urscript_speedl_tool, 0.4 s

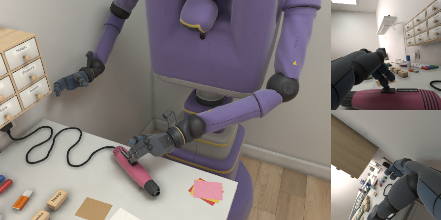R -342 556 892, 28 -8 -96, -95 12 -28, 83, tips 17 -11 104, 26 92 107, 7 92 107. L -95 597 592, -80 58 -12, 30 58 76, 0, tips 44 -84 67, 26 -41 107, 7 -41 107. Camera 666, 0 59 81, 100 1 0

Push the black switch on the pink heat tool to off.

speedl(in_tool([0.000, 0.000, 0.001, 0.00, 0.00, 0.00]), a=5) # right
rq_move(0) # right
set_thumb([0.000, 0.000, 0.000]) # right
set_index([0.000, 0.000, 0.000]) # right
set_middle([0.000, 0.000, 0.000]) # right
speedl(in_tool([0.068, -0.068, -0.113, 0.00, 0.00, 0.00]), a=5) # left
rq_move(255) # left
set_thumb([0.000, 0.000, 0.000]) # left
set_index([0.000, 0.000, 0.000]) # left
set_middle([0.000, 0.000, 0.000]) # left
